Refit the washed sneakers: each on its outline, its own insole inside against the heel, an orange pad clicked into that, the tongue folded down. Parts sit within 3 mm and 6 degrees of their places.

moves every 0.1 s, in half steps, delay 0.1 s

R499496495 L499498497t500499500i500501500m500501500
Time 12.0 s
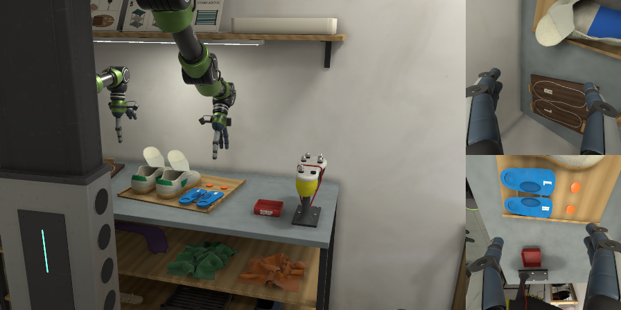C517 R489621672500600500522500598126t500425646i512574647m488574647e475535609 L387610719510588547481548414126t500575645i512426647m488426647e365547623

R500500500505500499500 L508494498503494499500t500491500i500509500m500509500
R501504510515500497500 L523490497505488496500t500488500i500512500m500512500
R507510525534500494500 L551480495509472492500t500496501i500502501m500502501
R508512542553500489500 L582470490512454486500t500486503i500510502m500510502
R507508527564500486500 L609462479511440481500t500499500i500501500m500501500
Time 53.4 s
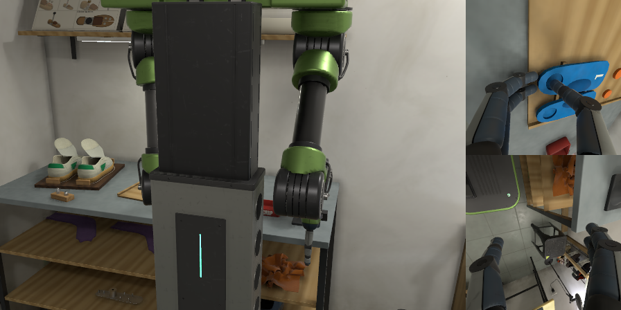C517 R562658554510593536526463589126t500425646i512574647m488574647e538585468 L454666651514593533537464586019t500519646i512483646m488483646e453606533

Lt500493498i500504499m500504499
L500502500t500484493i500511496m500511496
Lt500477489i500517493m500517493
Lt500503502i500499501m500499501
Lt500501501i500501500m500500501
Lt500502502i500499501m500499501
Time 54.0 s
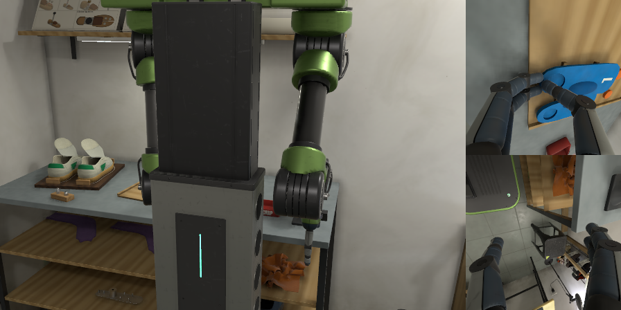C517 R562658554510593536526463589126t500425646i512574647m488574647e538585468 L454666651514593533537464586000t500506641i512491644m488492644e453606533

Lt500496499i500503499m500503499
Li500504499m500504499
Lt500495498i500504499m500504499
Lt500499500i500501500m500501500
Li500501500m500501500
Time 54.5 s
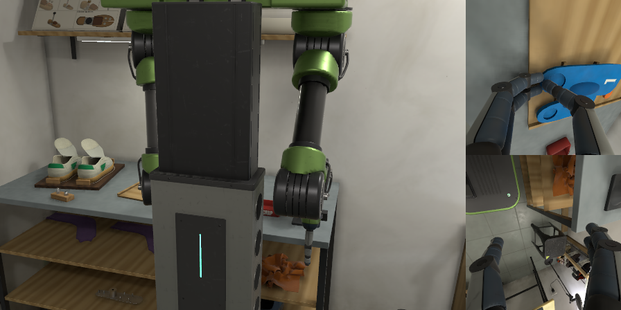C517 R562658554510593536526463589126t500425646i512574647m488574647e538585468 L454666651514593533537464586000t500507643i512492644m488492645e453606533

Lt500498500
L500494500t500501501i500500501m500499501
L502482501500502500500t500501500
L502466501
L500452500t500499500i500501500m500502500
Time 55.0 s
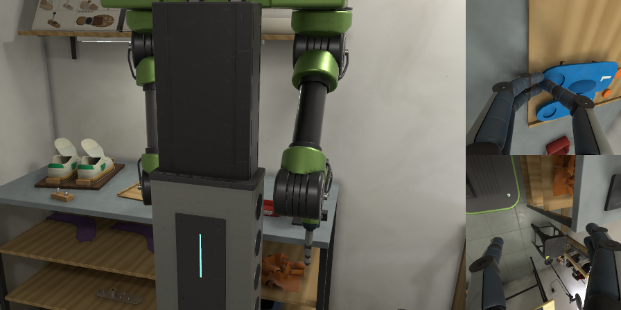C517 R562658554510593536526463589126t500425646i512574647m488574647e538585468 L454664651514593533537464586000t500507643i512492645m488491645e453606533

L500432500i500502499
L500406500t500497499m500503499
L500386500t500499502i500502501m500503501
L500372500
L500378500t500500502m500502501
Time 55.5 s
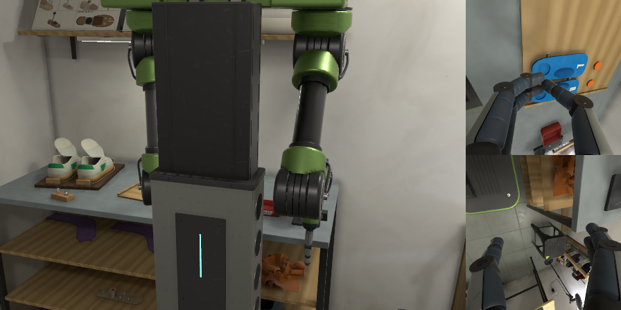C517 R562658554510593536526463589126t500425646i512574647m488574647e538585468 L454650651514593533537464585000t500505643i512493645m488494645e454606532

L500394500t500497499i500503499m500503499
L500422500t500486493i500511495m500512495
L498454499t500477486i500518491m500519490
Lt500477485i500519490m500520489
hold
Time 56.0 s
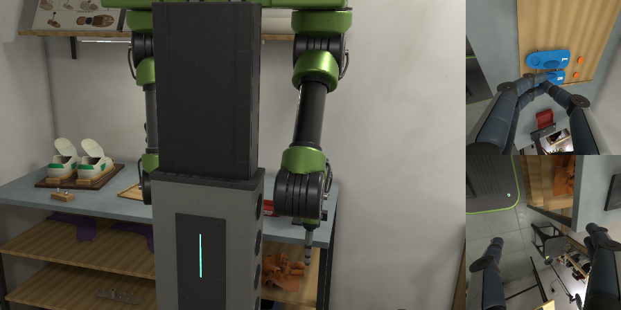C517 R562658554510593536526463589126t500425646i512574647m488574647e538585468 L454630651514593533537464586000t500501643i512497645m488498645e453607535

hold
Lt500481488
L502504501
L502518501
L502538501497498501500
L503564502
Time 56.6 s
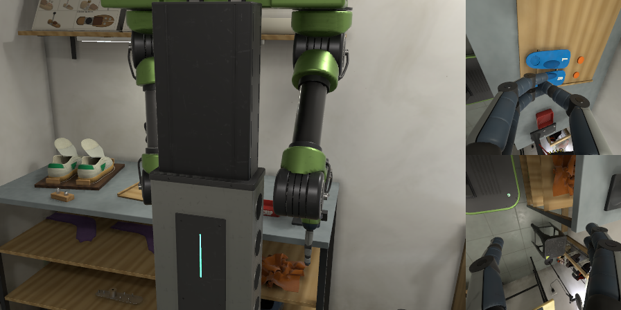C517 R562658554510593536526463589126t500425646i512574647m488574647e538585468 L454631651514593533537464586000t500500642i512498645m488499645e453607535

L502584504496496502500i500516491m500516491
L502598504495496501500t500489493i500510494m500510494
L502598504495496501500t500501500i500500499m500500499
L503586502496498502500t500517504i500485502m500485502
L503568502496498502500t500517503i500485502m500485502
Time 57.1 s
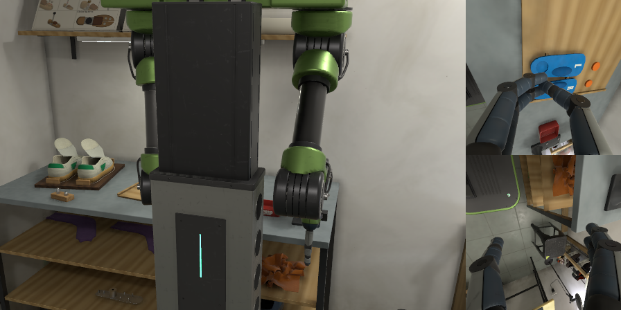C517 R562658554510593536526463589126t500425646i512574647m488574647e538585468 L454649651513595530535468588000t500502643i512497645m488497645e453607534

L502544501
hold
Lt500503500m500497500
hold
hold
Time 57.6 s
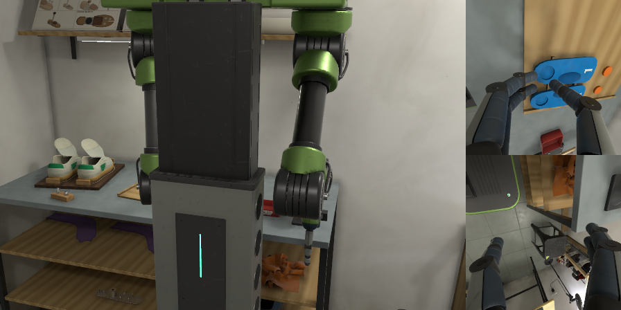C517 R562658554510593536526463589126t500425646i512574647m488574647e538585468 L455656652512595529535469588019t500519645i512483647m488483647e452607535

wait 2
L500516500
L502532501
L502542501
L502542501
L500542500
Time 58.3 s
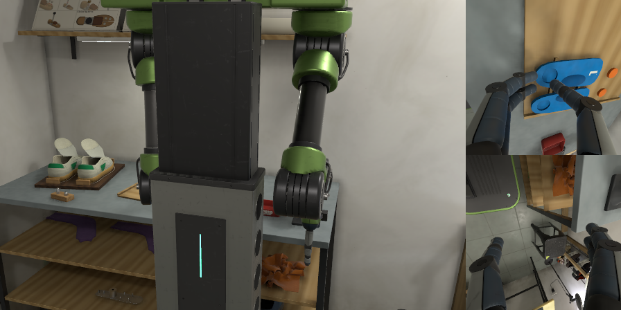C517 R562658554510593536526463589126t500425646i512574647m488574647e538585468 L455660652512595529535469588019t500519645i512483647m488482647e452607535

L500536500
L500526500
hold
hold
Lt500497500i500502500m500502500
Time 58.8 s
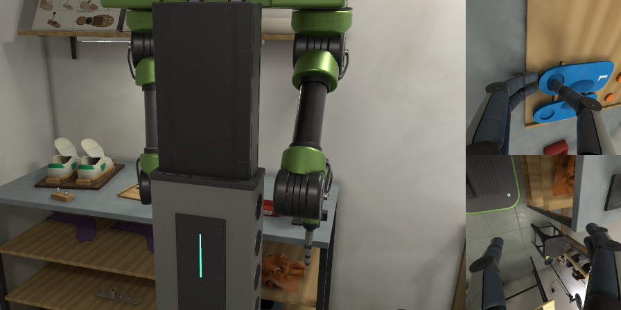C517 R562658554510593536526463589126t500425646i512574647m488574647e538585468 L455666652512595529535469588019t500519645i512483646m488483646e452607535

L500504500t500494498i500504499m500504499
Lt500485494i500511496m500511496
Lt500478489i500517493m500517493
Lt500483491i500514494m500514494
Lt500489495m500511496
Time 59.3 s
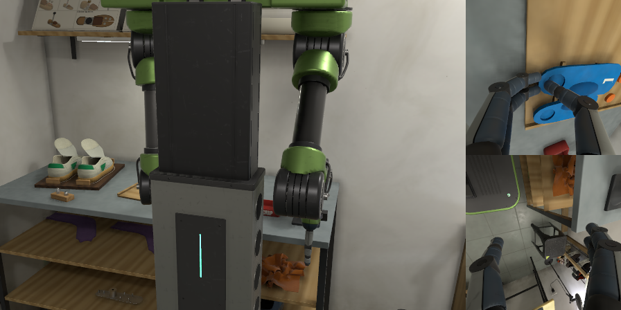C517 R562658554510593536526463589126t500425646i512574647m488574647e538585468 L455666652512595529535469588000t500507640i512491644m488492643e452607535

Lt500491496i500509497
Lt500490496i500510497m500509497
Lt500489494i500510496m500509496
Lt500488494m500509496
Lt500487493i500510495m500510495
L500498500t500486493i500511495
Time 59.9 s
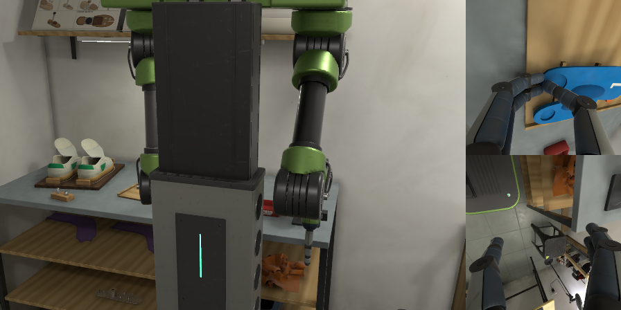C517 R562658554510593536526463589126t500425646i512574647m488574647e538585468 L455666652512595529535469588000t500507641i512493644m488493644e452607535

L500488500m500511495
L500474500t500485492i500512494
L500458500t500484491i500513494m500512494
L500442500
L500418500
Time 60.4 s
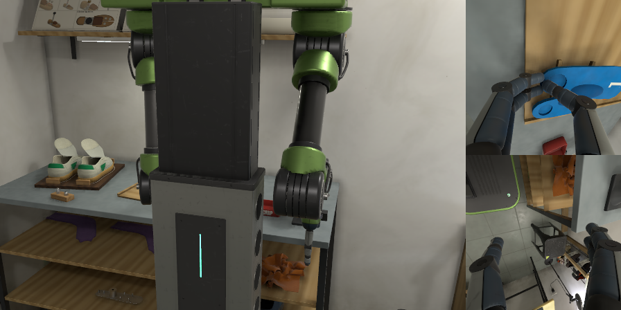C517 R562658554510593536526463589126t500425646i512574647m488574647e538585468 L455662652512595529535469588000t500507641i512493644m488493644e452607535

L500394500
L500376500
L500370500
L500382500
L500404500
